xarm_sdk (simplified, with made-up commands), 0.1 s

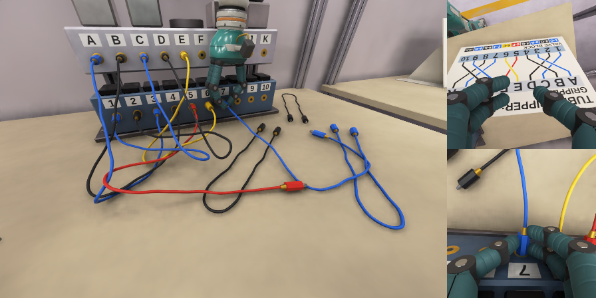R 566 -176 65, -3 7 -100, -14 99 7, 7, tips 0 -11 144, 12 14 146, -12 13 146. L 261 454 363, -1 1 -100, 30 95 1, 27, tips 0 22 146, 12 -21 147, -12 -21 147. Base. Head -20 35. Camera 188 -30 201, 77 -28 -58, -34 -94 0
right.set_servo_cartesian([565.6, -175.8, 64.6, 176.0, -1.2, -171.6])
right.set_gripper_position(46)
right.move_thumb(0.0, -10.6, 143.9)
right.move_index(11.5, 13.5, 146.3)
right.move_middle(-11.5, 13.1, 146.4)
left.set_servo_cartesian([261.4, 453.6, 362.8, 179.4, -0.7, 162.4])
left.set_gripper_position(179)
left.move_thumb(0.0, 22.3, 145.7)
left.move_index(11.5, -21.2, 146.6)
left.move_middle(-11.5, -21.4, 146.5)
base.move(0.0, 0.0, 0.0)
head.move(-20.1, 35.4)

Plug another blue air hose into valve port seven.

right.set_servo_cartesian([577.2, -176.7, 67.5, 176.0, -0.1, -172.0])
right.set_gripper_position(0)
right.move_thumb(0.0, 4.7, 136.1)
right.move_index(11.5, -0.9, 140.3)
right.move_middle(-11.5, -1.5, 140.3)
left.set_servo_cartesian([264.3, 453.7, 361.9, 179.4, -0.9, 162.4])
left.move_thumb(0.0, 21.6, 145.6)
left.move_index(11.5, -20.6, 146.5)
left.move_middle(-11.5, -21.5, 146.5)
base.move(0.1, 0.1, 0.0)
